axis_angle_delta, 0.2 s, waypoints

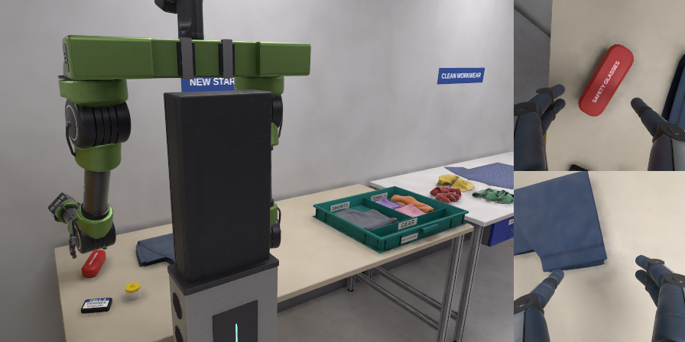R 458 -242 147, 40 0 -92, -11 -99 -5, 103, tips 0 -61 146, 12 59 147, -12 60 147. L 627 231 102, 24 0 -97, 0 -100 0, 95, tips 0 55 147, 12 -57 148, -12 -57 148. Base. Camera -859 353 815, 82 -50 -28, -52 -86 0

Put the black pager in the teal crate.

right position: 0.0 0.0 0.0; gripper: 10.4; thumb: 0.0 0.0 0.0; index: 0.0 0.0 0.0; middle: 0.0 0.0 0.0
left position: -0.5 0.2 -1.0; rotation: 0.00 0.01 -1.00 11.5; gripper: 9.0; thumb: 0.0 -0.2 0.0; index: 0.0 0.1 0.0; middle: 0.0 0.0 0.0
